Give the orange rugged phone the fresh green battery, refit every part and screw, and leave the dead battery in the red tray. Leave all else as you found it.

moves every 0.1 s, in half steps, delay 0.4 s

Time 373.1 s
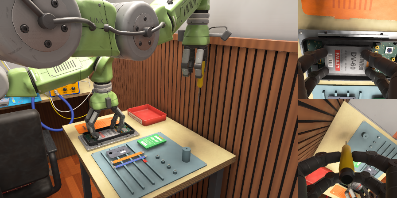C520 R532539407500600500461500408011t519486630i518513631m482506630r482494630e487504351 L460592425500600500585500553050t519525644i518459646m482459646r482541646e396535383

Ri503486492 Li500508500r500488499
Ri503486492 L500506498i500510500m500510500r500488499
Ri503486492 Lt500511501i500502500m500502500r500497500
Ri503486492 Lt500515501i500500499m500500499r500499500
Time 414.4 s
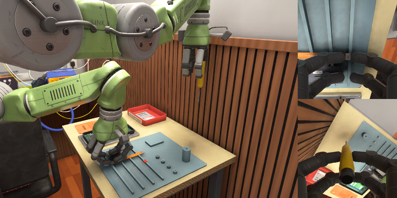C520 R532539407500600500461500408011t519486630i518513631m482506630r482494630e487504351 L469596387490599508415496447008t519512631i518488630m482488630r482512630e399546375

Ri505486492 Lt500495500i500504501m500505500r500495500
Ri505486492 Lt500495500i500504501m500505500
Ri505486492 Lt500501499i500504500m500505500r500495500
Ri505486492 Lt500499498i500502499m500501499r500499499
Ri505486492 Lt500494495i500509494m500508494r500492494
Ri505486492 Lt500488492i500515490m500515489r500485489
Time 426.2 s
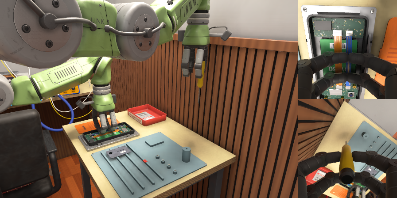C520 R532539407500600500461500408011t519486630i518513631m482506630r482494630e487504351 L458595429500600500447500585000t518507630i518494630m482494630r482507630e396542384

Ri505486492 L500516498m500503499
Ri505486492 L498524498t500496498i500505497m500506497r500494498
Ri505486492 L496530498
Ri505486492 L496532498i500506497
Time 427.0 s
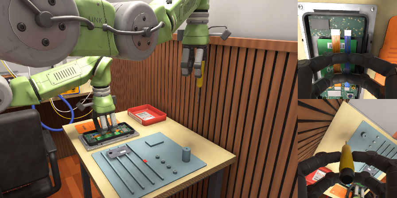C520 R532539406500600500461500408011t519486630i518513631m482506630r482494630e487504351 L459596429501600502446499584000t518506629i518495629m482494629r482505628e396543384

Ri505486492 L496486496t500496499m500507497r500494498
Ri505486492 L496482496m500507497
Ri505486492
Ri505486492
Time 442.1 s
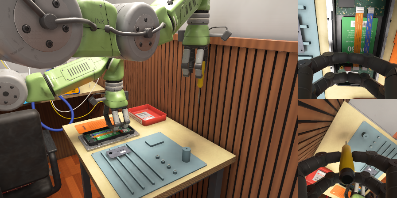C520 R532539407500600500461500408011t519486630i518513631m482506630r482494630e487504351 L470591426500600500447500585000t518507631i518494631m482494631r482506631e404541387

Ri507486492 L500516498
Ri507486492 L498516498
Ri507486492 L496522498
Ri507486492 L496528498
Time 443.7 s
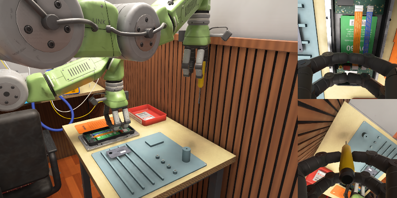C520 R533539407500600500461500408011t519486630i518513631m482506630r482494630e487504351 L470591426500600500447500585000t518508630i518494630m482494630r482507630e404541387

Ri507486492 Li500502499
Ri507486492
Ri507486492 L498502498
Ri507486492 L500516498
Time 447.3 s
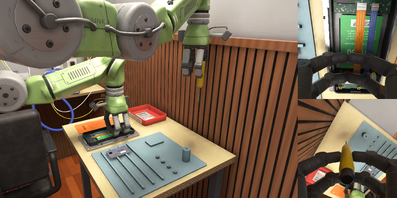C520 R532539407500600500461500408011t519486630i518513631m482506630r482494630e487504351 L470595426500600500447500585000t518507630i518494629m482494629r482507629e404542387

Ri507486492
Ri507486492 L494532500i500501502
Ri507486492 L494512500t500499500
Ri507486492 L496492498
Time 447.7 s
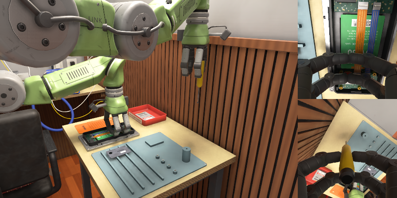C520 R532539406500600500461500408011t519486630i518513631m482506630r482494630e487504351 L470596426502600500447501585000t518508630i518495628m482495628r482507628e404542387

Ri507486492 L496474498m500501501
Ri507486492 L496462498r500499500
Ri507486492 L494472496r500498499
Ri507486492 L496488494m500502499
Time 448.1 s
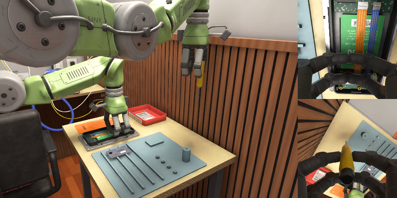C520 R532539407500600500461500408011t519486630i518513631m482506630r482494630e487504351 L470596426502600499447501585000t518508630i518495628m482494628r482507628e404542387

Ri507486492
Ri507486492
Ri507486492 Lt500498499
Ri507486492
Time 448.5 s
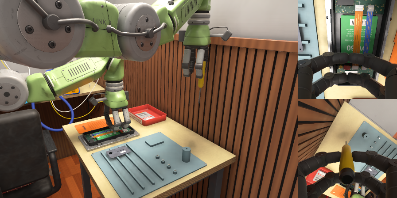C520 R533539407500600500461500408011t519486630i518513631m482506630r482494630e487504351 L470591426500600500447500585000t518508630i518495630m482493630r482507630e404542387

Ri507486492
Ri507486492
Ri507486492 Li500501499
Ri507486492 Lt500501500i500498500m500499500r500502500
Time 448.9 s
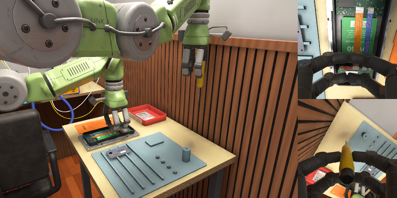C520 R532539407500600500461500408011t519486630i518513631m482506630r482494630e487504351 L470591426500600500447500585000t518508630i518495630m482493630r482507630e404541387

Ri507486492 Lt500505500i500493500m500493500r500507500
Ri507486492 Lt500507501i500491501m500491501r500509501
Ri507486492 Lt500505500r500507501
Ri507486492 Lm500496501r500503501
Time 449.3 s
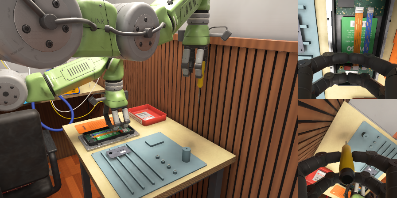C520 R532539407500600500461500408011t519486630i518513631m482506630r482494630e487504351 L470590426500600500447500585000t518508630i518495630m482493630r482507630e404541387

Ri507486492 L498498500500492500500i500499500m500499500
Ri507486492 L500496506502470498500
Ri507486492 L504496512504446496500m500501500r500499500
Ri507486492 L506494514506426496500
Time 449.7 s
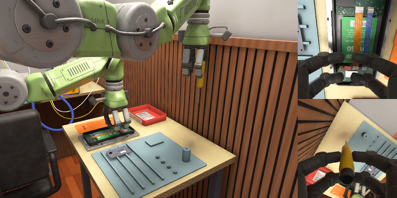C520 R532539407500600500461500408011t519486630i518513631m482506630r482494630e487504351 L470591426500600500447500585011t518514631i518487630m482486630r482514631e404541387

Ri507486492 L504494516506416496500
Ri507486492 L502494514506412496500t500499500i500501500m500501500r500499500
Ri507486492 L502494512508412496500
Ri507486492 L502494508508412498500
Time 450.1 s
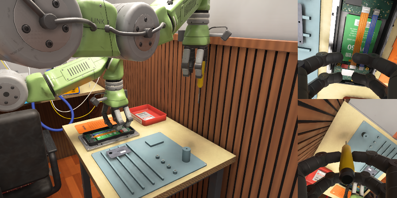C520 R532539407500600500461500408011t519486630i518513631m482506630r482494630e487504351 L470590428501600502425500567012t518514630i518486631m482485631r482515631e405542387

Ri507486492 L502494506508414500500
Ri507486492 L502494504506422500500
Ri507486492 L502498504506438500500
Ri507486492 L500506502504464502500
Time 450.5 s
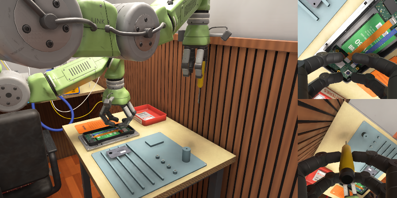C520 R532539407500600500461500408011t519486630i518513631m482506630r482494630e487504351 L471589431501600507401500516011t518514630i518486631m482486631r482514631e405542388

Ri507486492 L498512498500486500500
Ri507486492 L498508498500496500500
Ri507486492
Ri507486492
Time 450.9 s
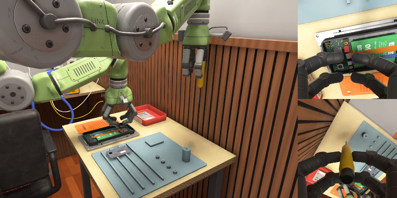C520 R532539407500600500461500408011t519486630i518513631m482506630r482494630e487504351 L472588433496599511408500461011t518513630i518487631m482486630r482514631e408542388

Ri507486492 L498498498
Ri507486492
Ri507486492
Ri507486492
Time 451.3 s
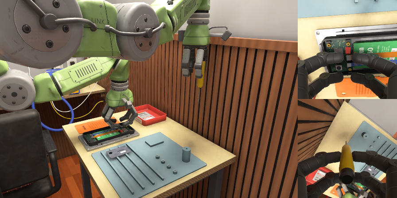C520 R532539407500600500461500408011t519486630i518513631m482506630r482494630e487504351 L472590433494599511411500455011t518513630i518487631m482486630r482514631e409542389

Ri507486492
Ri507486492 L498502498
Ri507486492 L498514498
Ri507486492 L498520498500502500500
Ri507486492 L498518498
Ri507486492 L500510498
Ri507486492 L498506498
Ri507486492 L498504498
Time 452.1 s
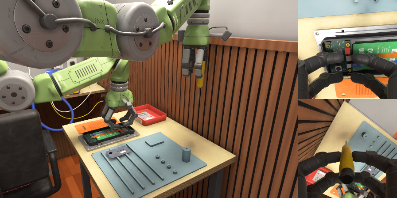C520 R532539407500600500461500408011t519486630i518513631m482506630r482494630e487504351 L472592433494599511411500455011t518513630i518487631m482486630r482514631e408542388

Ri507486492
Ri507486492
Ri507486492
Ri507486492
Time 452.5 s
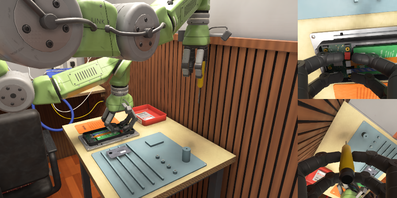C520 R532539407500600500461500408011t519486630i518513631m482506630r482494630e487504351 L472595432494599511410500456011t518513630i518487631m482486630r482514631e408543388

Ri507486492 Lt500497500i500504500m500504500r500496500
Ri507486492 Lt500496500i500505500m500505500r500495500
Ri507486492 Lt500496500i500505500m500505500r500495500
Ri507486492 Lt500496500i500505500m500505500r500495500
Ri507486492 Lt500501500i500500499m500505500r500495500
Ri507486492 Lt500500499i500502498m500501499r500499499
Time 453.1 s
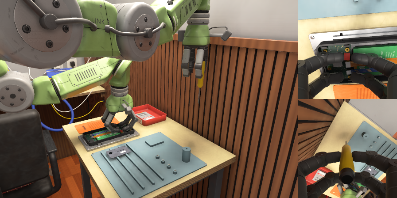C520 R532539407500600500461500408011t519486630i518513631m482506630r482494630e487504351 L472595432494599511410500456008t518512630i518488631m482488631r482512631e408543388

Ri507486492 Lt500497498i500506496m500504497r500496497
Ri507486492 Lt500497498
Ri507486492 Lt500496498i500508497m500505497r500495497
Ri507486492 Li500508496m500505497r500494497
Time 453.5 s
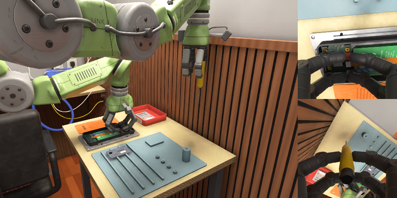C520 R532539407500600500461500408011t519486630i518513631m482506630r482494630e487504351 L472595432494599511410500456004t518510631i518490631m482493631r482507631e408543388

Ri507486492 Lt500495498i500509496m500506497
Ri507486492 Lt500494497i500510495r500493496
Ri507486492 Li500511494m500507496
Ri507486492 Lt500494496i500512493m500508495r500492495
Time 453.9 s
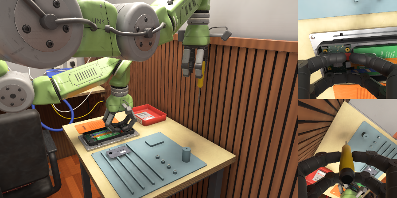C520 R532539407500600500461500408011t519486630i518513631m482506630r482494630e487504351 L472595432494599511410500456003t518510630i518490631m482494629r482506630e408543388

Ri507486492 L498498498
Ri507486492 L498494498t500492495i500513492m500509494r500490494
Ri507486492 L498492498
Ri507486492 L498492498
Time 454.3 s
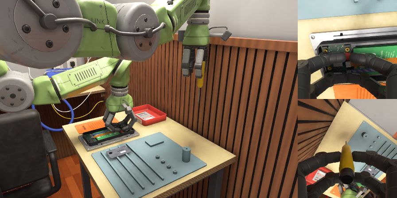C520 R532539407500600500461500408011t519486630i518513631m482506630r482494630e487504351 L472595432494599511410500456003t518510631i518490631m482494629r482506630e408543388

Ri507486492 L498494500
Ri507486492
Ri507486492
Ri507486492 L500498498
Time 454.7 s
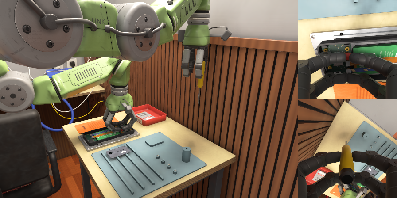C520 R532539407500600500461500408011t519486630i518513631m482506630r482494630e487504351 L471594432494599511410500456003t518510631i518490631m482494629r482505629e408543388

Ri507486492
Ri507486492
Ri507486492
Ri507486492
Ri507486492 L498500498500496500500
Ri507486492 L498502498500486500500
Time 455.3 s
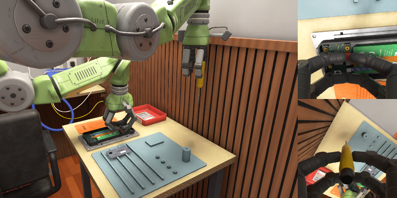C520 R532539407500600500461500408011t519486630i518513631m482506630r482494630e487504351 L472594432494599511410500456003t518510631i518490631m482494629r482505629e408543388

Ri507486492 L498504498500480500500
Ri507486492 L498504498500486500500
Ri507486492 L498502498
Ri507486492 L498500498
Ri507486492
Ri507486492
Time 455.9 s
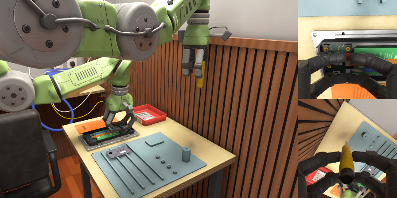C520 R532539407500600500461500408011t519486630i518513631m482506630r482494630e487504351 L471594432493599510414500449003t518510631i518490631m482494629r482505629e408543388

Ri507486492
Ri507486492
Ri507486492
Ri507486492
Ri507486492
Ri507486492 Lt500495497i500509495m500507497r500493496
Ri507486492 Lt500499499i500502499m500502499r500498499
Ri507486492 Lt500501500i500499500m500499500r500501500
Ri507486492 Lt500502500i500498500m500499500r500501500
Ri507486492 Lt500503500i500497500m500498500r500502500
Ri507486492 Lt500504500i500496500m500495500r500506500
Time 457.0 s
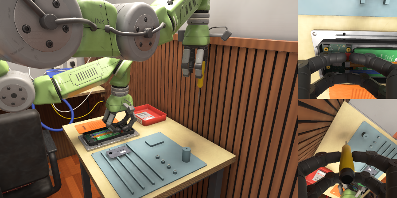C520 R532539407500600500461500408011t519486630i518513631m482506630r482494630e487504351 L471595432493599510415500447003t518510631i518490631m482494629r482505629e408543388

Ri507486492 Lm500494501r500506501
Ri507486492 Lt500501500
Ri507486492
Ri507486492 Lr500502500
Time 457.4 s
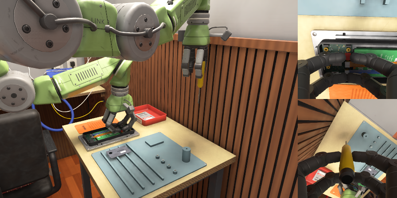C520 R532539407500600500461500408011t519486630i518513631m482506630r482494630e487504351 L471595432493599510415500447006t518512631i518489631m482492630r482507630e408543388

Ri507486492
Ri507486492
Ri507486492
Ri507486492
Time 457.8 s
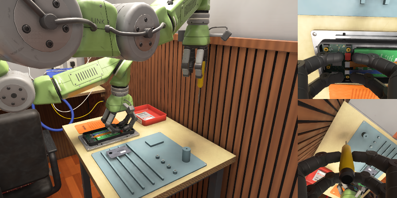C520 R532539407500600500461500408011t519486630i518513631m482506630r482494630e487504351 L471595432493599510415500447012t518514631i518486631m482487630r482513631e408543388

Ri507486492 L498496500
Ri507486492 L498486500
Ri507486492 L500478498
Ri507486492 L500484498
Ri507486492
Ri507486492
Ri507486492
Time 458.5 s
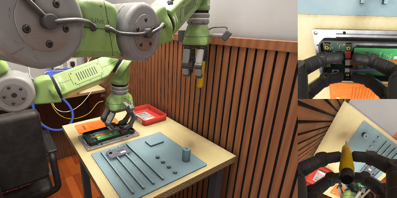C520 R532539407500600500461500408011t519486630i518513631m482506630r482494630e487504351 L471593432493599510415500447012t518514631i518486631m482487630r482514631e409543388

Ri507486492 L498498498500506500500t500496500i500505499m500504500r500496500
Ri507486492 L496498492500526498500t500495500m500505500r500495500
Ri507486492 L496496486498548498500t500495500i500505500r500495500
Ri507486492 L494496484494566498500t500496500i500505500m500505500r500495500
Ri507486492 L494496484492576498500t500496500i500505500m500505500r500495500
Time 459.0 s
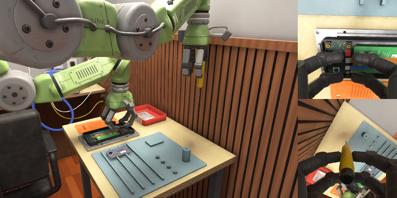C520 R532539407500600500461500408011t519486630i518513631m482506630r482494630e487504351 L471592432493599510414499448010t518513631i518487631m482487630r482514631e409542389

Ri507486492 L492498486494580500500t500496500r500495500
Ri507486492 L492498486494582502500t500499499i500503499m500502499r500498499
Ri507486492 L494496488494582502500t500498498i500504497m500504497r500496497
Ri507486492 L496496490494582502500i500505497r500496497
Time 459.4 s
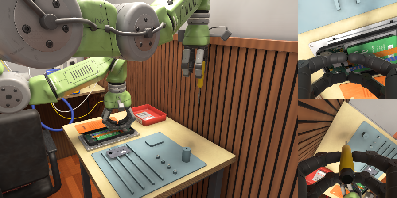C520 R532539407500600500461500408011t519486630i518513631m482506630r482494630e487504351 L471591430498600509401500483000t518508631i518492631m482492631r482508631e406543387

Ri507486492 L498496492494580502500m500504498r500496498
Ri507486492 L496496494494576504500
Ri507486492 L496496496496564504500
Ri507486492 L498496496498546502500
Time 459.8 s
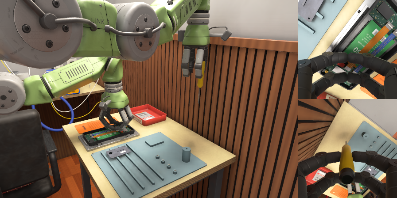C520 R532539407500600500461500408011t519486630i518513631m482506630r482494630e487504351 L470591427502600504413500549000t518506630i518494630m482494630r482506630e403543386

Ri507486492 L500498498500524502500
Ri507486492 Lm500503498r500497498
Ri507486492 Li500503498
Ri507486492 L498498498500500500500
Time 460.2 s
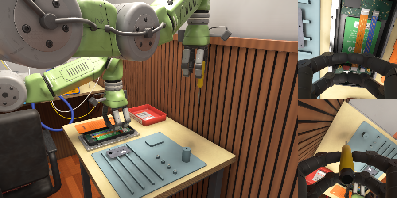C520 R532539407500600500461500408011t519486630i518513631m482506630r482494630e487504351 L470590426501600500444501583000t518507630i518494630m482494630r482506631e404542387

Ri507486492
Ri507486492 Lt500499499
Ri507486492
Ri507486492
Ri507486492 L500504498i500503499m500502499
Ri507486492 L500516498
Ri507486492 L498524498
Ri507486492 L498520500r500498499
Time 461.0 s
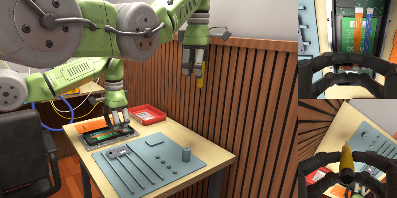C520 R532539407500600500461500408011t519486630i518513631m482506630r482494630e487504351 L470590426500600500447500585000t518507630i518494630m482494630r482506630e404541387

Ri507486492 L498516500r500498498
Ri507486492 L498514498i500502498
Ri507486492 L498518498r500498499
Ri507486492 L496524498
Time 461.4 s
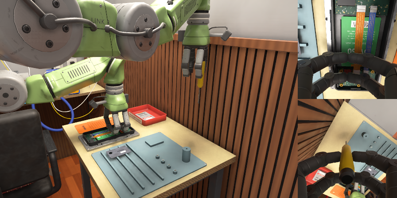C520 R532539407500600500461500408011t519486630i518513631m482506630r482494630e487504351 L470594426500600500447500585000t518507630i518494630m482494630r482506630e404542387

Ri507486492 L496528498t500499499m500501500
Ri507486492 L496530498r500498500
Ri507486492 L496524498i500501501
Ri507486492 L496506498
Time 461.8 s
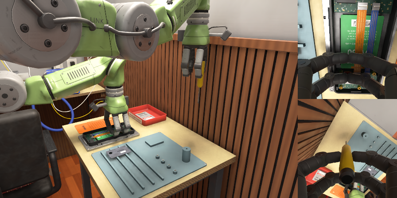C520 R532539407500600500461500408011t519486630i518513631m482506630r482494630e487504351 L470596426501600500447500585000t518507630i518495629m482494629r482507629e404542387

Ri507486492 L496488498
Ri507486492 L496472498
Ri507486492 L496464496
Ri507486492 L496476494
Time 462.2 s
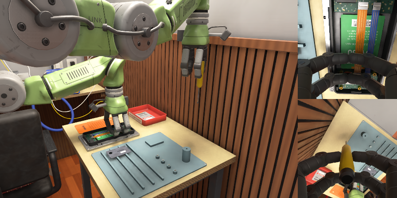C520 R532539407500600500461500408011t519486630i518513631m482506630r482494630e487504351 L470596426502600500447501585000t518507630i518495628m482494628r482507628e404543387

Ri507486492 L496490496i500502499
Ri507486492
Ri507486492
Ri507486492
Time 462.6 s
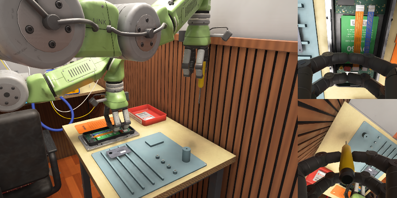C520 R533539407500600500461500408011t519486630i518513631m482506630r482494630e487504351 L470591426500600500447500585000t518507630i518494630m482494630r482507630e404542387

Ri507486492 L500498500
Ri507486492
Ri507486492
Ri507486492 L498502498
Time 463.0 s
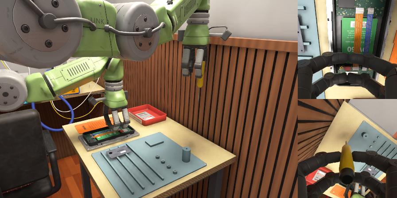C520 R532539407500600500461500408011t519486630i518513631m482506630r482494630e487504351 L470591426500600500447500585000t518507630i518494630m482494630r482507630e404542387

Ri507486492 L500514498
Ri507486492 L500524498
Ri507486492 L500520500
Ri507486492 L498514500
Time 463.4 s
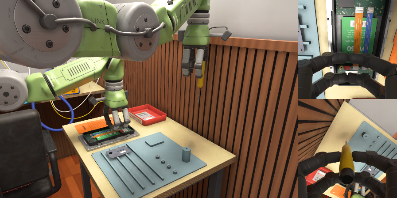C520 R532539407500600500461500408011t519486630i518513631m482506630r482494630e487504351 L470590426500600500447500585000t518507630i518494630m482494630r482507630e404541387

Ri507486492 L498510498t500498499r500497499
Ri507486492 L498510498i500503499
Ri507486492 Lm500502499
Ri507486492
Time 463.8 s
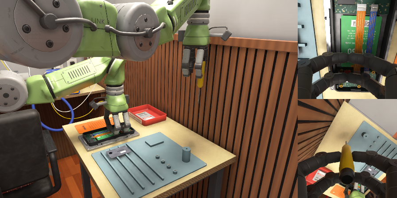C520 R532539407500600500461500408011t519486630i518513631m482506630r482494630e487504351 L470595426500600500447500585000t518507630i518494630m482494630r482507630e404542387

Ri507486492 Li500502499
Ri507486492 Lm500502500
Ri507486492
Ri507486492
